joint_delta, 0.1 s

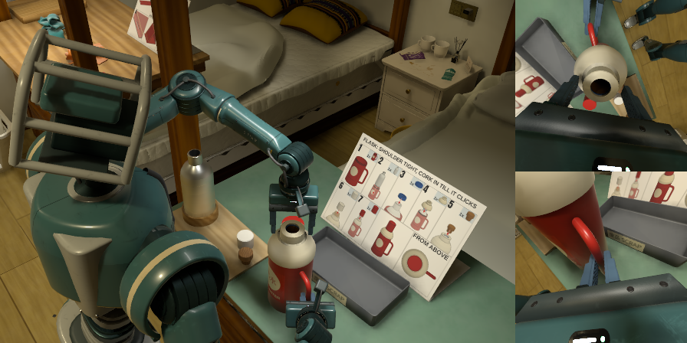R joints -16 38 -7 116 70 -41 -44, 404 -185 108, 58 64 -50, 75 -67 0, 12. L joints 105 -3 -107 79 -71 75 -56, 429 -91 264, -1 -1 -100, -73 68 0, 78. Torso joints 490. Base. Camera -194 -727 1156, 49 60 -63, 77 -63 0

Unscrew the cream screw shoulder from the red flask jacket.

R500500500500498500499488 L493501494506490488505460 B500500500
